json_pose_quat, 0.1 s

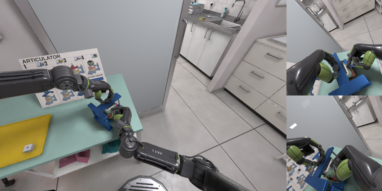R 438 183 102, 52 83 -20, 85 -53 0, 0, tips 21 44 81, 19 38 120, 6 44 74, -10 40 66, -22 39 60. L 458 218 146, 1 0 -100, -81 59 -1, 20, tips 14 -30 124, 24 -65 125, 6 -64 125, -10 -42 56, -22 -41 51. Base. Camera 101 8 568, 69 4 -72, 7 -100 0
{"right": {"position": [0.438, 0.183, 0.102], "rotation": [0.308, -0.676, -0.377, -0.553], "gripper": 0.000, "thumb": [0.021, 0.044, 0.081], "index": [0.019, 0.038, 0.120], "middle": [0.006, 0.044, 0.074], "ring": [-0.010, 0.040, 0.066], "little": [-0.022, 0.039, 0.060]}, "left": {"position": [0.458, 0.218, 0.146], "rotation": [0.002, -0.454, 0.891, -0.003], "gripper": 0.020, "thumb": [0.014, -0.030, 0.124], "index": [0.024, -0.065, 0.125], "middle": [0.006, -0.064, 0.125], "ring": [-0.010, -0.042, 0.056], "little": [-0.022, -0.041, 0.051]}, "base": [0.000, 0.000, 0.000]}

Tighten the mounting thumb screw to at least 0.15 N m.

{"right": {"position": [0.439, 0.183, 0.100], "rotation": [0.307, -0.678, -0.377, -0.551], "index": [0.017, 0.043, 0.122], "middle": [0.007, 0.044, 0.074], "ring": [-0.010, 0.040, 0.067]}, "left": {"position": [0.458, 0.218, 0.142], "rotation": [-0.005, -0.414, 0.910, -0.006], "gripper": 0.005, "thumb": [0.016, -0.049, 0.118], "index": [0.022, -0.053, 0.122], "middle": [0.006, -0.055, 0.121], "little": [-0.021, -0.040, 0.051]}}
